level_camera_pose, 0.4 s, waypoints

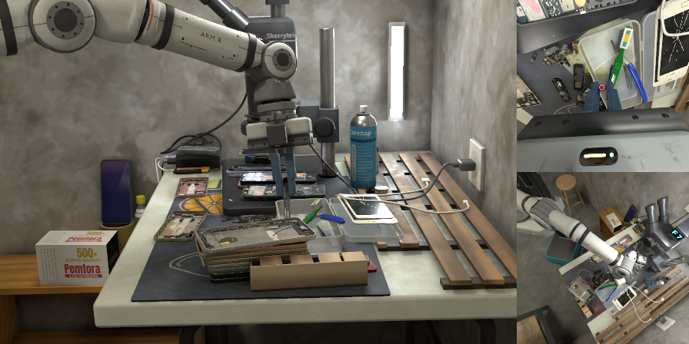R 35 376 1243, 8 96 -25, 98 -12 -15, 11. Camera 450, -1 27 96, 100 4 0
R509594561508596475598488485011

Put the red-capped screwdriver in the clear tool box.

R511600566510599493598489485009
